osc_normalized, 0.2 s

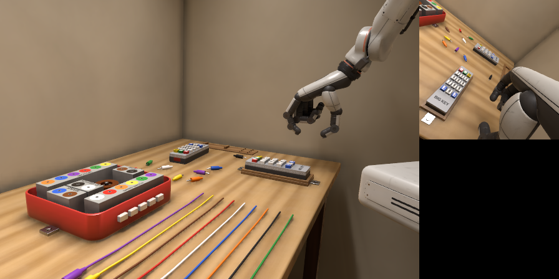R 500 60 110, 1 0 -100, 75 66 0, 34, tips 22 28 161, 22 105 162, 9 62 105, -14 57 94, -31 56 84. Base. Camera -249 635 281, 92 -32 -21, -32 -95 3

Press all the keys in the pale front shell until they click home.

done
